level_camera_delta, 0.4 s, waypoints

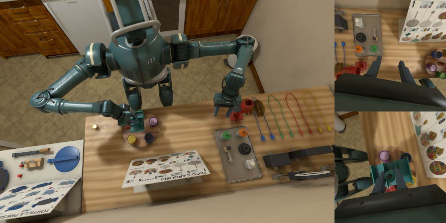R -199 899 302, 42 91 5, 12 0 -99, 26. L 248 779 286, -3 94 -33, -100 0 10, 48. Base. Camera 1920, -2 93 36, 100 2 0

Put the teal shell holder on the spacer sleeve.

R499531500501500501512 L500500501 B500500500
